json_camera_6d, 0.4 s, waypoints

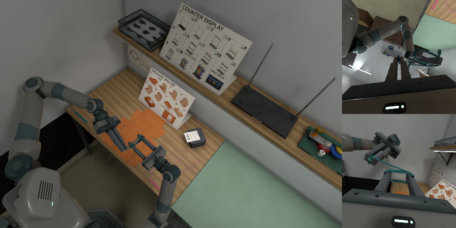R -187 138 1181, -74 -59 34, 67 -57 47, 52. L -231 167 1098, 58 81 -10, 50 -25 83, 11. Base. Camera 2308, 11 -56 -82
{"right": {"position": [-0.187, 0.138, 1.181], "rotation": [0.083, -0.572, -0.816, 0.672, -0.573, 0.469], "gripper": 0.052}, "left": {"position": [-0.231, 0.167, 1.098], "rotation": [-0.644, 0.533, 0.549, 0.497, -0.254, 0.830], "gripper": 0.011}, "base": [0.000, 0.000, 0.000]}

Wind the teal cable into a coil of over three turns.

{"right": {"position": [-0.187, 0.136, 1.179], "rotation": [0.119, -0.551, -0.826, 0.669, -0.570, 0.477], "gripper": 0.054}, "left": {"position": [-0.239, 0.209, 1.155], "rotation": [-0.412, 0.682, 0.604, 0.549, -0.344, 0.762], "gripper": 0.000}, "base": [0.000, 0.000, 0.000]}
